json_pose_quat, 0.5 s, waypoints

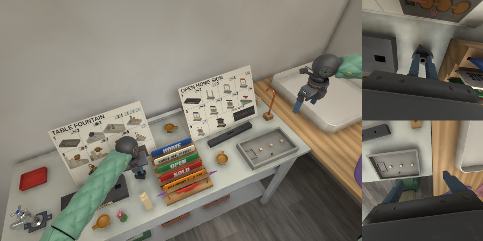R 573 -475 236, 0 0 -100, -2 -100 0, 99. L 780 287 51, 0 0 -100, -21 -98 0, 16. Camera 251 278 924, 60 -27 -75, -49 -87 -8
{"right": {"position": [0.573, -0.475, 0.236], "rotation": [0.001, -1.000, 0.010, 0.001], "gripper": 0.099}, "left": {"position": [0.780, 0.287, 0.051], "rotation": [0.000, -0.994, 0.106, 0.000], "gripper": 0.016}}

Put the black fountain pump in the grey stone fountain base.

{"right": {"position": [0.597, -0.484, 0.240], "rotation": [0.000, -0.987, 0.160, 0.001], "gripper": 0.056}, "left": {"position": [0.773, 0.266, 0.150], "rotation": [-0.009, -1.000, 0.001, -0.005], "gripper": 0.001}}
